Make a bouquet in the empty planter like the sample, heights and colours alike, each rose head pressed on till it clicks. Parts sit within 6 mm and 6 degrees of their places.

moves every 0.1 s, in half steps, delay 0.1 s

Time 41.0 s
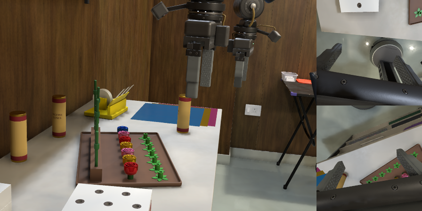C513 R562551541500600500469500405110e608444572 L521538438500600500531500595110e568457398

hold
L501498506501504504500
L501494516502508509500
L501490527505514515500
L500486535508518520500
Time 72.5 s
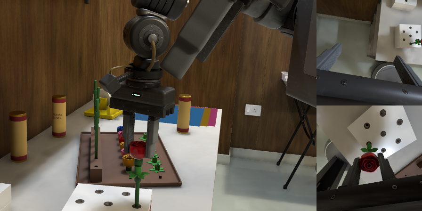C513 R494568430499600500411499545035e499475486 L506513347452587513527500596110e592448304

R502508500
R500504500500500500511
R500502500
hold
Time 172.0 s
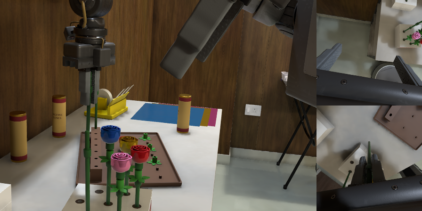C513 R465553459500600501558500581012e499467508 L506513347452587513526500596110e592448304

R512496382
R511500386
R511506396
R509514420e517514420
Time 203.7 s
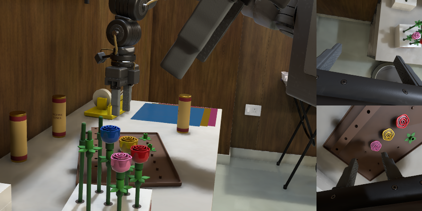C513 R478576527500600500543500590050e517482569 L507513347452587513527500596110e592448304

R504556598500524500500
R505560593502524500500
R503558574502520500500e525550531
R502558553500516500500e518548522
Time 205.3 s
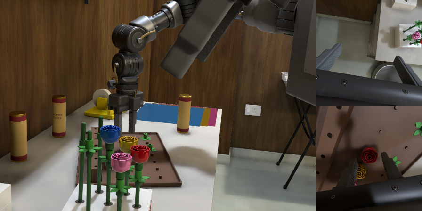C513 R479601552501600500560500580050e523499578 L507513347452587513527500596110e592448304

R498536500
R500520500
hold
hold
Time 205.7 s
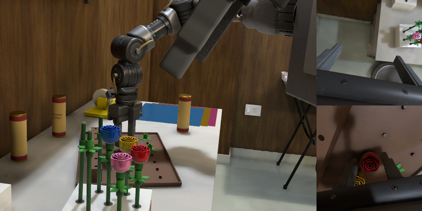C513 R479606552501600500559500581050e522502577 L506513347452587513527500596110e592448304

R500500500500500500460
R500500500500500500460
R500500500500500500460
R500500500500500500460
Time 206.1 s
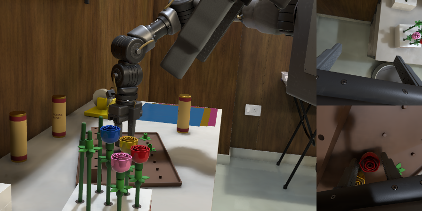C513 R479606552501600500559500581036e522502577 L506513347452587513527500596110e592448304

R500500500500500500464
hold
R500494500
R500474498
R500448492
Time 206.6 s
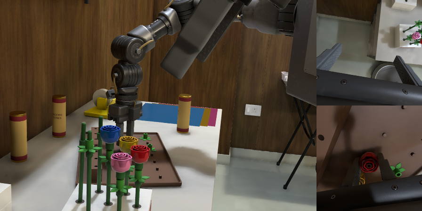C513 R479606552501600500559500581035e523501577 L506513347452587513527500596110e592448304

R499424471500498500500
R500410447
R498410424500496500500
R496418412
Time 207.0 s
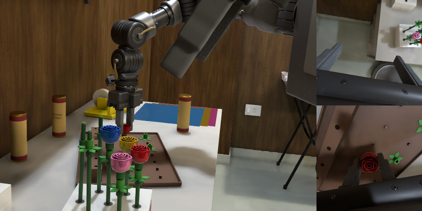C513 R479590545500600500558500581035e522493576 L507512347452587513527500596110e592448304

R497430406
R496434402500498500500e461460448
R497438398e459442435
R497440398500496498500e459440427
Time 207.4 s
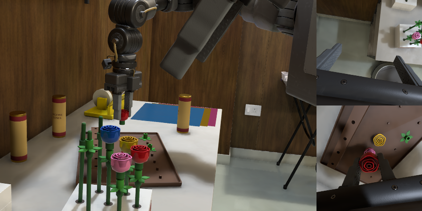C513 R478576526499600500557500582035e515485566 L506513347452587513526500596110e592448304

R497442394e461448426
R498446392e464446418
R498450392500498500500e469448415
R496450391e473452414
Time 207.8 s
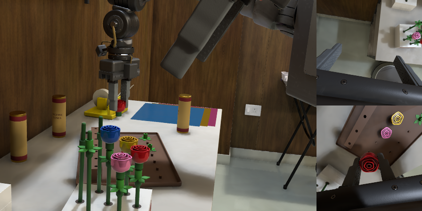C513 R477564504500600500555499583035e507473550 L506513347452587513526500596110e592448304

R496452391498496500500
R496454389e483456407
R497456387e488454400
R496458389500498500500e492460399
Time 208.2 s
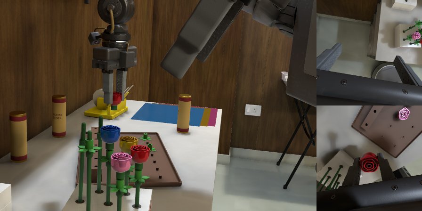C513 R476555482500600500554500584035e503465531 L506513347452587513526500596110e592448304

R497458387e495472397
R497460387500496500500e499478398
R497462387e503482395
R497464387e510484394
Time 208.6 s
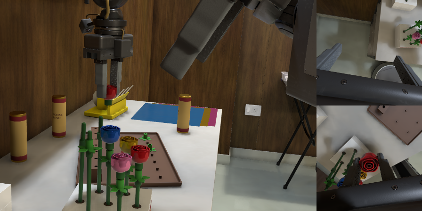C513 R475548462501600500552500585035e502461515 L507513347452587513526500596110e592448304

R497464385500498502500e521478388
R497468385e530478384
R499472388500496502500e534488382
R497478394e535502387
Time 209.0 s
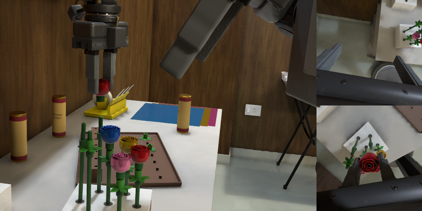C513 R474540436500600500551500586035e507456485 L506513347452587513526500596110e592448304

R496488412
R498500436
R498518467498500500500
R498526489
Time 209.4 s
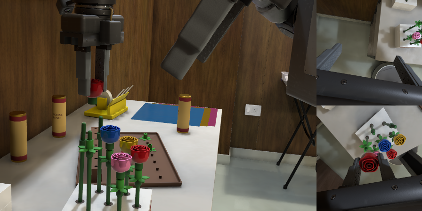C513 R473538420500600500550500587035e511459470 L507513347452587513526500596110e592448304

R498520502
hold
hold
hold
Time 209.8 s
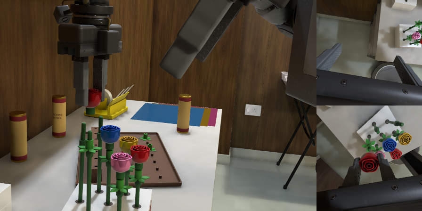C513 R473541419500600499550500587035e510461470 L506513347452587513527500596110e592448304

hold
hold
R500502502
R500506502
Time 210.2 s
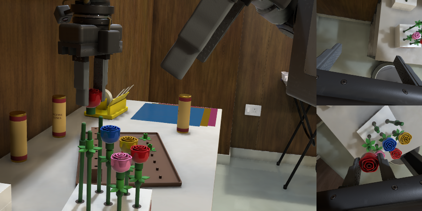C513 R473541419500600500550500587035e510461470 L506513347452587513527500596110e592448304

R500510500
R500512500
R500512500
R500510502
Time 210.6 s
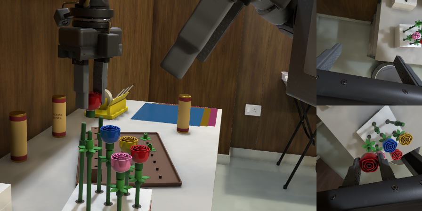C513 R473543419500600500550500587035e509462470 L507513347452587513527500596110e592448304

R500510502
R502510500
R502510500
R500510500
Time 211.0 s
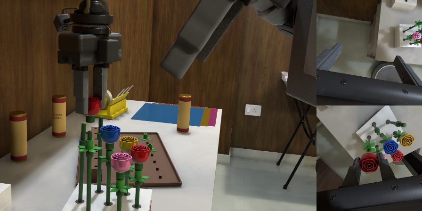C513 R473546419500600500550500587035e509463471 L506513347452587513527500596110e592448304

R500512502
R500512502
R500512502
R500510500
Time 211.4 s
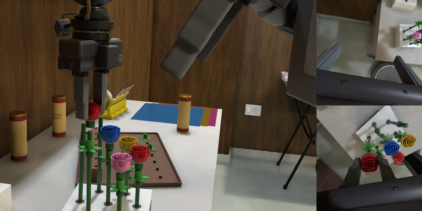C513 R473548419500600500550500587035e508465471 L506513347452587513527500596110e592448304

R500510500
R500510500
R500510500
R500510502
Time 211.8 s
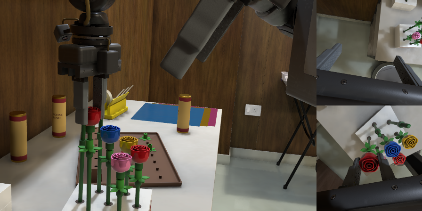C513 R473550419500600500550500587035e507466471 L507513347452587513527500596110e592448304

R500510502
R498512502
R498512502
R500514500
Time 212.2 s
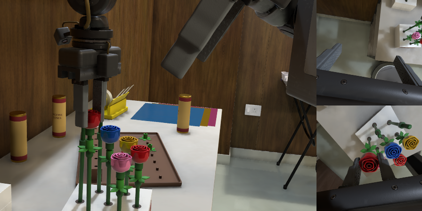C513 R472551420500600499550501587035e507467471 L507512347452587513527500596110e592448304

R500514500
R500516500
R500514500
hold
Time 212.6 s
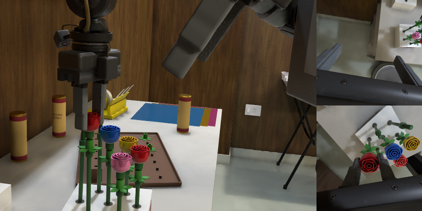C513 R472552420500600499550501587035e507468471 L507513347452587513527500596110e592448304

hold
hold
hold
R498506502
R498502502502498500511
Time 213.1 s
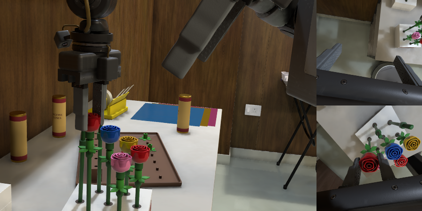C513 R473552420500600499550501587035e507468471 L507513347452587513527500596110e592448304

hold
R500502500500500500500
hold
R502494500
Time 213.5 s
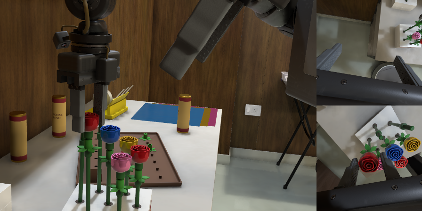C513 R472553420500600500550500587046e507468471 L506513347452587513527500596110e592448304

R502472500
R500450500
R501442504
R504448513500498500500
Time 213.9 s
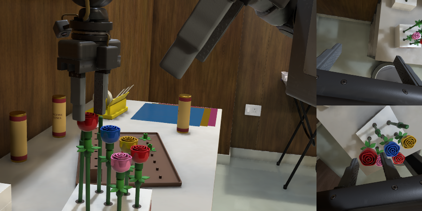C513 R472545420500600500550500587046e509463471 L506513347452587513527500596110e592448304

R507468540500496500500
R511488571500494498500
R516508599500492498500e474478607
R518520613500492500480e476484620
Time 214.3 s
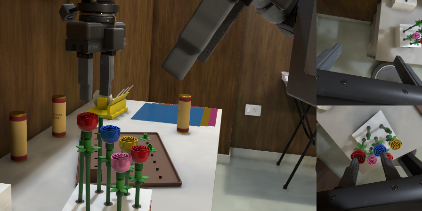C513 R475541432500600500546500589046e506458485 L507513347452587513527500596110e592448304

R521530616500492500500e480494620
R521534614500490500500
R521536614500490498500
R520538612500490498500
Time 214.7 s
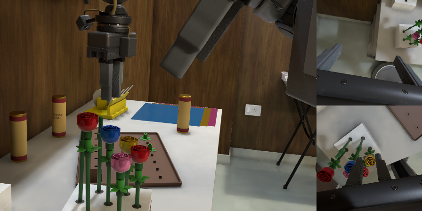C513 R479548455500600499540501592026e503458509 L507513347452587513527500596110e592448304

R520542612500490498500
R522544612502490500500
R522544612502490500500e510518598
R520544612500490500500e517520597
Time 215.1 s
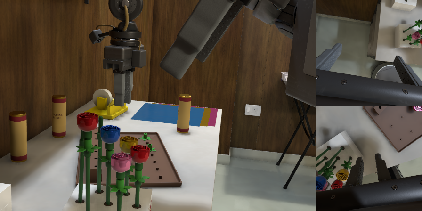C513 R484557478500600500533500594026e504462530 L506513347452587513527500596110e592448304

R520544610500492500500e520528599
R520546610500492500500e521550606
R520548610500490500500e527554607
R520548610500490498500
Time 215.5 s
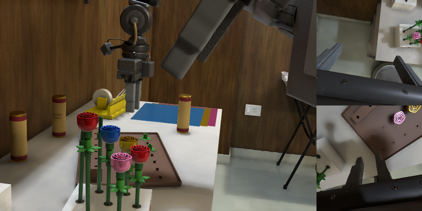C513 R488566499500600499527501596026e509470551 L506513347452587513527500596110e592448304

R520550612502490498500
R521550608502490500500e547560596
R521550608500490500500e554560591
R521552608500492500500
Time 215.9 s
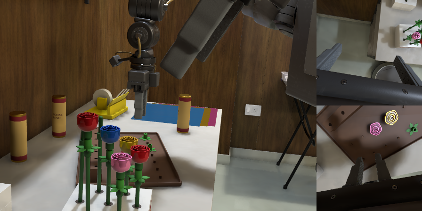C513 R492576521500600500520500598026e518481570 L506513347452587513527500596110e592448304

R519554607500492500500e563554577
R519554605500490500500e566556571
R519556603502490500500e567556563
R518558597502492500500e561550552
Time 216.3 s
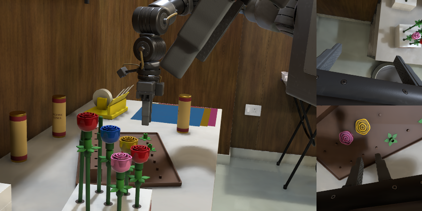C513 R496587543501600499514501599026e532492584 L506513347452587513527500596110e592448304

R514554578502492500500e548544537
R510546557500494502500e534528523
R505544529e514524511
R500534510e502520500
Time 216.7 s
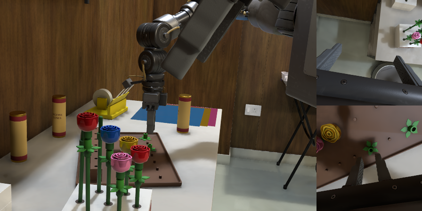C513 R499597555500600499510501599026e539499590 L507512347452587513527500596110e592448304

R500522500
hold
hold
hold
hold
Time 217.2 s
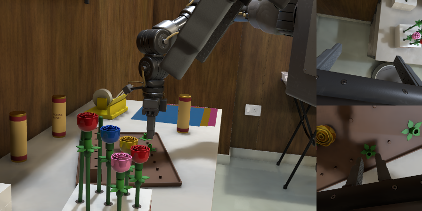C513 R499600555500600500510500599026e539501590 L507513347452587513527500596110e592448304

R500522498
R500544498
R502550498
R500536500
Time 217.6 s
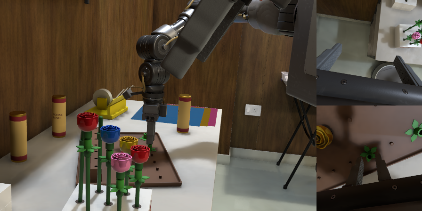C513 R499607555500600500510500599026e537503588 L506513347452587513527500596110e592448304

R500518500
R500506500
hold
R502500500500500500484
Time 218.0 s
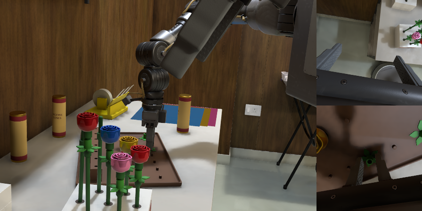C513 R499609555500600500510501599026e536504588 L507513347452587513527500596110e592448304

hold
hold
hold
R500496500
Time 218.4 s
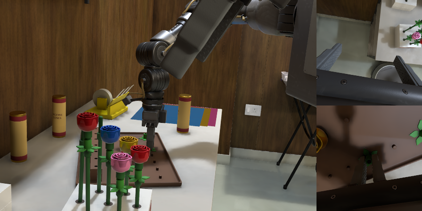C513 R499609555500600499510501599013e536504588 L506513347452587513527500596110e592448304

R498482498
R498464491
R492448468500504500500
R486440443500508498500
